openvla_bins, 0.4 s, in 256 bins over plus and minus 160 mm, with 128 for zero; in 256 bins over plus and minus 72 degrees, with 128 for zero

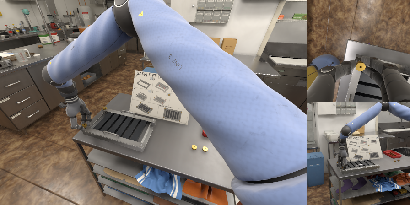R -411 135 785, 0 81 58, 15 -57 80, 13, tips 0 -18 176, 15 16 177, -15 21 177. Head -9 35. Camera 635, 0 -81 -58

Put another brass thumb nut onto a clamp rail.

127 129 129 128 128 128 1 128 126 129 128 129 129 128 129 128 128 128
